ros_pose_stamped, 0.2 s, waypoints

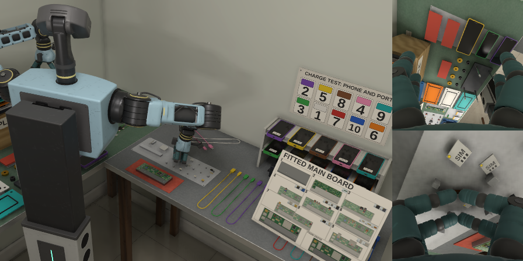R 444 -286 850, -6 19 -98, -95 -30 0, 1, tips 19 -8 110, 19 9 110, -19 7 110, -19 -7 109. L 418 320 1177, 0 0 -100, 0 -100 0, 112, tips 19 66 131, 19 -66 131, -19 -66 131, -19 66 131. Base. Camera -1015 -670 1982, 83 18 -53, 25 -96 7
right_pose: {position: {x: 0.4435, y: -0.2861, z: 0.8502}, orientation: {x: -0.803, y: 0.587, z: 0.082, w: 0.062}}
right_gripper: {position: 0.0012}
right_thumb: {thumb_x: 0.0185, thumb_y: -0.0084, thumb_z: 0.1098}
right_index: {index_x: 0.0186, index_y: 0.0090, index_z: 0.1097}
right_middle: {middle_x: -0.0186, middle_y: 0.0072, middle_z: 0.1095}
right_ring: {ring_x: -0.0186, ring_y: -0.0071, ring_z: 0.1094}
left_pose: {position: {x: 0.4179, y: 0.3197, z: 1.1772}, orientation: {x: 1.000, y: 0.000, z: -0.001, w: 0.001}}
left_gripper: {position: 0.1117}
left_thumb: {thumb_x: 0.0186, thumb_y: 0.0661, thumb_z: 0.1310}
left_index: {index_x: 0.0186, index_y: -0.0661, index_z: 0.1310}
left_middle: {middle_x: -0.0186, middle_y: -0.0661, middle_z: 0.1310}
left_ring: {ring_x: -0.0186, ring_y: 0.0661, ring_z: 0.1310}
base: {forward: 0.0000, left: 0.0000, turn_left: 0.000}

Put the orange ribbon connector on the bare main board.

right_pose: {position: {x: 0.4431, y: -0.2856, z: 0.8488}, orientation: {x: -0.803, y: 0.587, z: 0.083, w: 0.062}}
right_gripper: {position: 0.0000}
right_thumb: {thumb_x: 0.0185, thumb_y: -0.0077, thumb_z: 0.1091}
right_index: {index_x: 0.0186, index_y: 0.0080, index_z: 0.1086}
right_middle: {middle_x: -0.0186, middle_y: 0.0074, middle_z: 0.1084}
right_ring: {ring_x: -0.0186, ring_y: -0.0073, ring_z: 0.1083}
left_pose: {position: {x: 0.4182, y: 0.3195, z: 1.1771}, orientation: {x: 1.000, y: 0.000, z: -0.002, w: 0.001}}
base: {forward: 0.0000, left: 0.0001, turn_left: 0.000}
